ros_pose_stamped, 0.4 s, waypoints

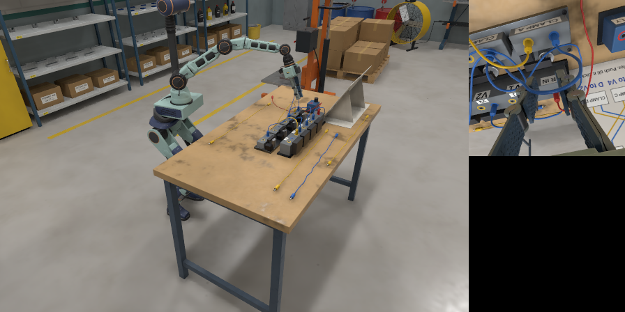R 757 182 166, 39 -8 -92, 17 99 -1, 29. Base. Camera 1185 -1739 944, -35 77 -53, 92 40 -2
pose: {position: {x: 0.7567, y: 0.1819, z: 0.1660}, orientation: {x: 0.083, y: 0.976, z: -0.024, w: 0.202}}
gripper: {position: 0.0291}
base: {forward: 0.0000, left: 0.0000, turn_left: 0.000}

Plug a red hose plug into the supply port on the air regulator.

pose: {position: {x: 0.6819, y: 0.2145, z: 0.1706}, orientation: {x: 0.187, y: 0.979, z: -0.026, w: 0.083}}
